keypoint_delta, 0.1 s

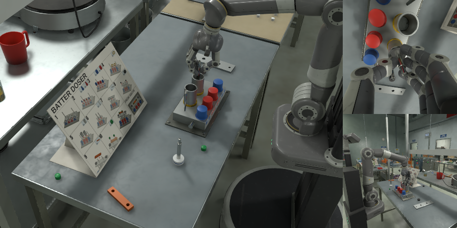R 142 1025 1343, -16 99 2, -97 -16 16, 9, tips 0 -16 176, 30 8 176, 0 16 179, -30 8 176. Base. Camera 2017, 2 69 72, 100 -3 0

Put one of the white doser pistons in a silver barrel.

R501511500491499501508502498t500507497i500500500m500489496r500500500
